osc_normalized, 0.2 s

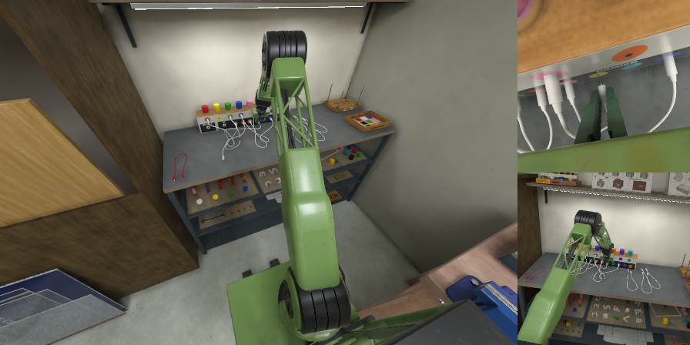R 1074 -186 36, 47 -2 -88, -5 -100 0, 10. Base. Camera 17 169 648, 67 -23 -71, -32 -95 0

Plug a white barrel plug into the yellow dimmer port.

[0.009, 0.000, -0.013, 0.000, 0.000, 0.000, 1.00, 0.000, 0.000, 0.000]
